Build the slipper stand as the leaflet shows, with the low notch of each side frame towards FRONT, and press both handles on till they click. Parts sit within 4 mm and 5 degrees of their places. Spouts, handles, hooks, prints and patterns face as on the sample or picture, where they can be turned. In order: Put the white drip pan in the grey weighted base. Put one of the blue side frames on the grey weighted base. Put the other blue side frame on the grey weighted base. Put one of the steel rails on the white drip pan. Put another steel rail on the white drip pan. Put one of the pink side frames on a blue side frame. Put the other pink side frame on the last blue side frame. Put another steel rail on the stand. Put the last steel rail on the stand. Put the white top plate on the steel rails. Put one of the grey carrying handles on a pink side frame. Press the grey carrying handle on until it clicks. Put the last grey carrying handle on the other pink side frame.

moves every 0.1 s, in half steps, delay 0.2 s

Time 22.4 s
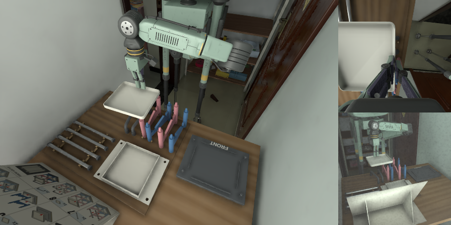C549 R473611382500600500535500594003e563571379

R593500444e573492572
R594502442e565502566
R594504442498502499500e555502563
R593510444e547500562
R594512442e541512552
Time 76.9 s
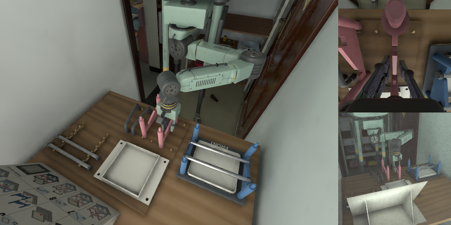C549 R499647354500600500590500457024e581589390

R501500498500500500476
hold
hold
hold
hold
hold
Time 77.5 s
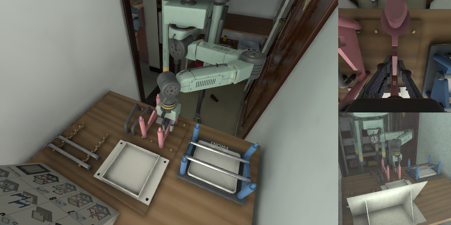C549 R499648354500600500590500457012e581589390

hold
hold
R500486500
R500470500
R503444499e500470504
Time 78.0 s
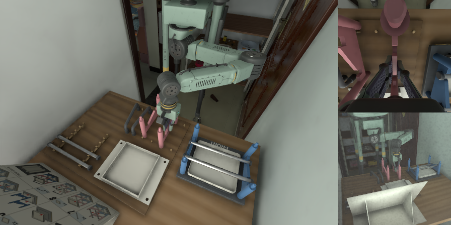C549 R499648354500600500590500457009e581589390

R509424496500494500500e500456509
R524412483500482500500e502454514
R539410470500468500500e507456521
R552426463500454500500e511458528
R558442460500442500500e511462528
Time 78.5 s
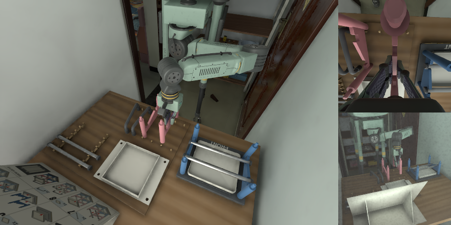C549 R502629351500600500594500465009e582579393

R558456460500436500500e510470525
R552470463501438498500e505472521
R549478464501438498500e503474517
R548480466500436500500e503476517
R545484469498436499500e503476517
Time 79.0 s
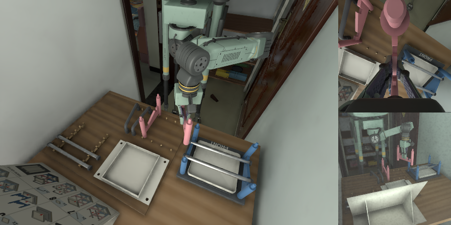C549 R515617342499600500599500513009e584572398

R542486470498436499500e500478513
R542488470500436500500e498482508
R541490471500438500500e498484508
R541492471498438499500e496482507
R538492472499438497500e496484504
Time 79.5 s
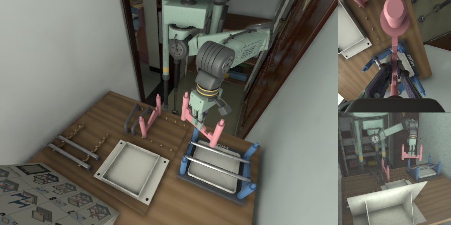C549 R528613333499600500574500567009e585566402

R541492471501436498500e494484504
R540494473500438500500e493484501
R541492471500438500500e499502497
R539492470498438499500e501516489
R539494470498438499500e498510490
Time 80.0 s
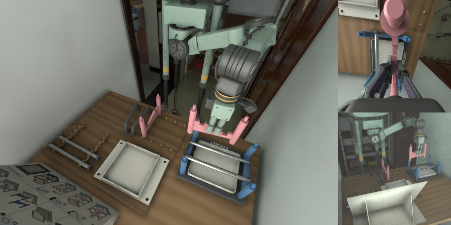C549 R539611326500600501523500597009e583562403

R541494471500436500500e494496495
R544492470500438500500e490490493
R546492467500436500500e487490489
R548492466501436498500e486492488
R548492466499438497500e485494486
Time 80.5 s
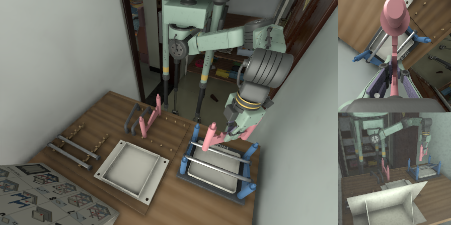C549 R550609318499600500465500594009e582563401

R552492463498438499500e482494482
R558494460498438499500
R555498461500448500500
R549506464500458500500
R532514476499472497500
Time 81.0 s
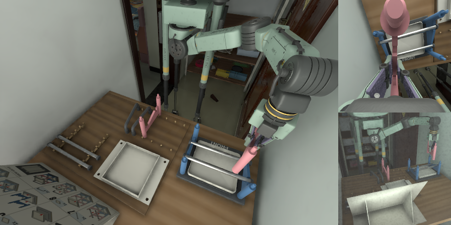C549 R564607308499600500418499558009e577562396

R517518488499488497500
R504514497
R500508500
hold
R500500500
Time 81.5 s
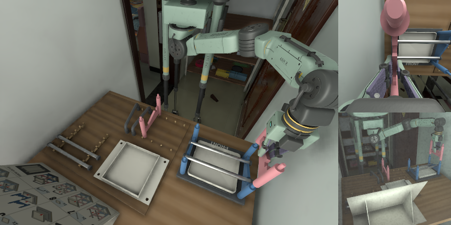C549 R572610302500600500408500538009e575565391

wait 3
R500500500
R500504500498500499500
R500508500
R502510501
R500510500
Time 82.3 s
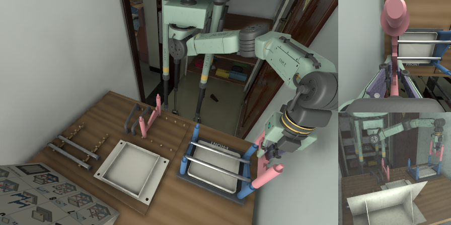C549 R572611302500600500408501539009e576566391

R500510500
R500510500
R500512500
R500512500e501496503
R500514500
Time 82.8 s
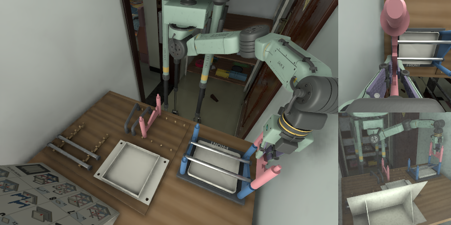C549 R572614303500600499408501539009e577567392

R500514500
R501514498
R501514498
R500514500
R500512500
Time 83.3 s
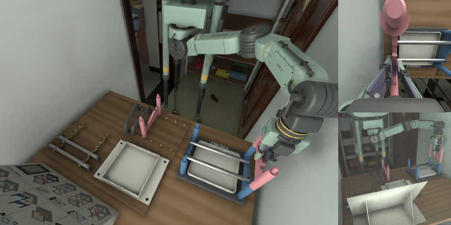C549 R572617302500600499408500538009e577567392

R500512500
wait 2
R500506500
R500502500500502500513
R500500500
R500500500500500500500
hold
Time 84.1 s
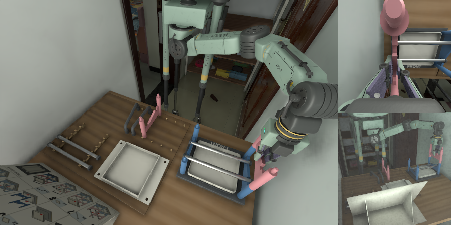C549 R572617303501600499408501539013e577568392

R500498500
R500486500
R500472500
R498456499
R493448505500500500503
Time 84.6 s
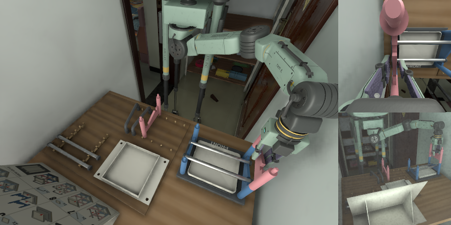C549 R572616303501600499408501539022e577567392

R473456518e497470514
R451472536e508468529
R428494551e523486534
R414506560e530504533
R411514563e525500530
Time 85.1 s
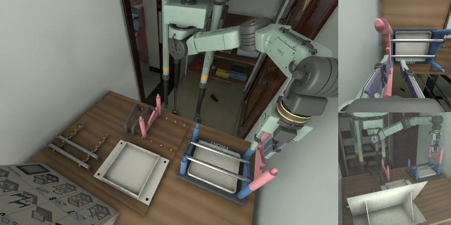C549 R564605308501600499408501539025e578560397

R407518565502502501500e522510522
R404518566e519520512
R408520564e513514506
R409520562e504502504
R405518564e499494502
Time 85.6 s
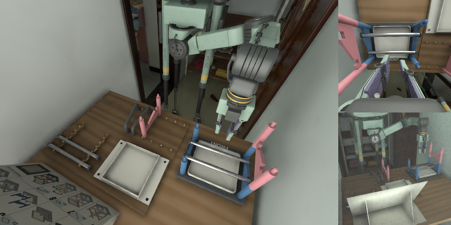C549 R542609323502600499408502540025e583562403

R408518564e498510490
R407518565e497524479
R408520564503502504500e490518475
R406520563e481500475
R408520564e476510463
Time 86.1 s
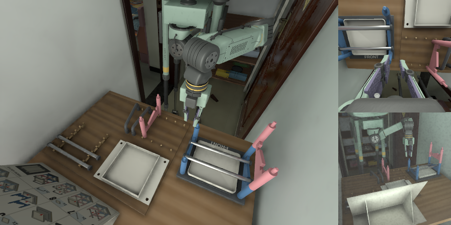C549 R515614342501600499408501540025e582564400

R408520564e472524453
R408526564
R409530562
R418532557
R432534547e458512459
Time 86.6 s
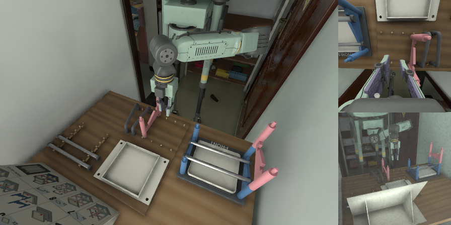C549 R493620357500600500409500540025e576567391

R459534529e473534464
R480530513e489536477
R494516504
hold
R500500500
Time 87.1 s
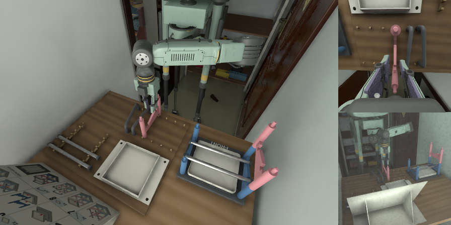C549 R478628367500600500409500541025e567571381

hold
hold
hold
R500510500
R500522500500502500500
R500540500
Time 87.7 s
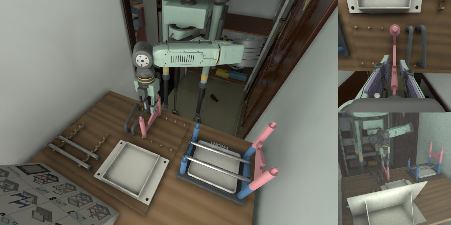C549 R478630368500600500409500540025e567572381

R500556500
R502564501
R500562500e501522494
R500546500
R500530500
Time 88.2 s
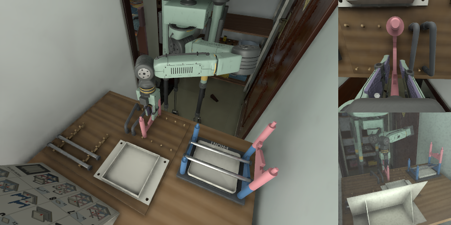C549 R478642368500600500409500541025e567578379

R500514500
hold
hold
R500498500500500500475
hold
hold
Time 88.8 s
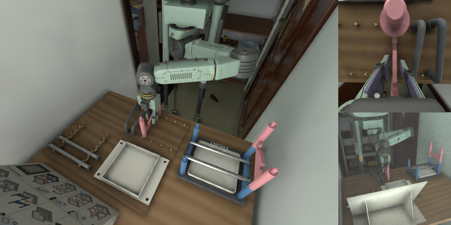C549 R478648368500600500409500541025e567580378

hold
hold
hold
hold
hold
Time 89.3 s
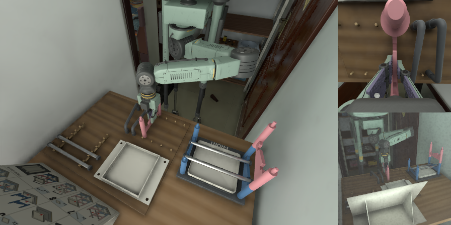C549 R478648368500600500409500541010e567580379

R500488500
R501472498
R505446494500506500500
R513426488498514499500
R525424477500534500500e517478520
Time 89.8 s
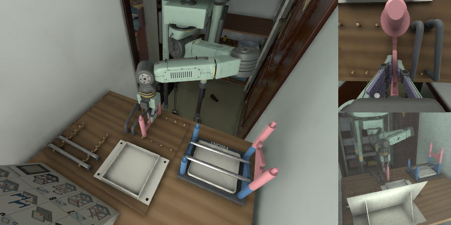C549 R478645367500600500409500541009e567579379

R536432464500552500500
R537450462500560500500
R533462465500564500500
R530470468501566498500e512516504
R529476470499564497500e510490512
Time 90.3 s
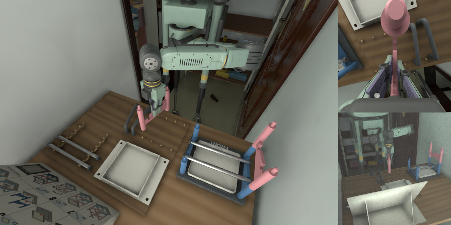C549 R485627361499600500429500570009e572576383

R528480471498564499500e512478517
R527480473500566500500e510492512
R527480473500564500500e508492511
R527482473498564499500e509486513
R524484474498564499500e507494508
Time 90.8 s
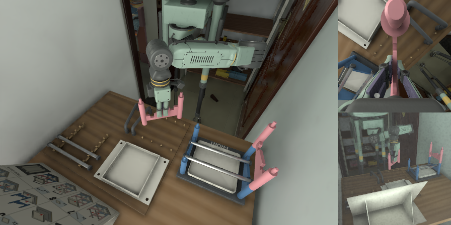C549 R492620353500600500481500598009e575576386

R523484476500566500500e504490509
R524486474500566500500e505484512
R526484475498564499500e504494506
R526484475498564499500e504494506
R524486474500564500500e503486508
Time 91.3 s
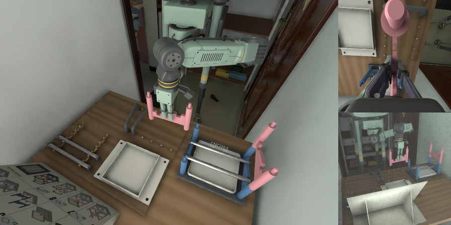C549 R499616346500600500541500591009e577573389

R524484474500566500500e503496504
R524484474500564500500e502504501
R527486473498564499500e501486507
R527484473498564499500e499484506
R528482471498564499500
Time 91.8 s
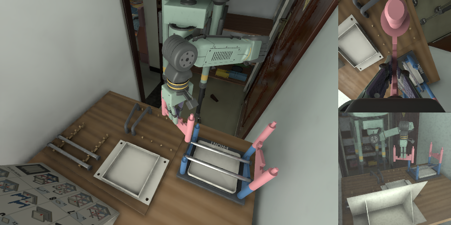C549 R506612339499600500585500552009e577573390

R531486469500564500500e498498499
R532486467500564500500e497482505
R535486466498564499500e497492501
R533494465498556499500e498508495
R530504468500544500500e499514493
